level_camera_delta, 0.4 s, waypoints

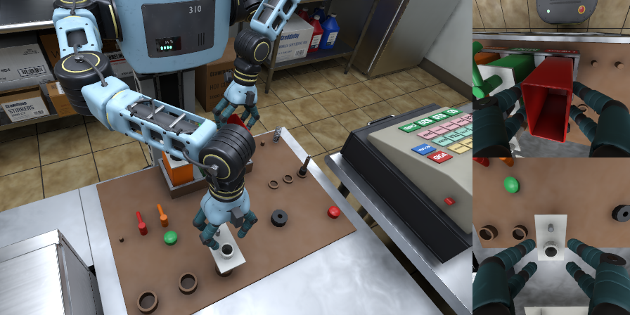R 27 543 276, 4 100 -7, 89 0 46, 42, tips 18 -29 131, 19 29 131, -19 29 131, -19 -29 131. L 44 555 599, -12 97 -23, 87 21 44, 51, tips 19 32 130, 19 -35 131, -19 -36 131, -19 31 130. Base. Camera 703, 7 75 66, 100 -9 0

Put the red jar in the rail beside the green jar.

R500500500500500500501t500500500i500500500m500500500r500500500 L500524500500500500485t499479495i501533491m501534491r501467488 B500500500
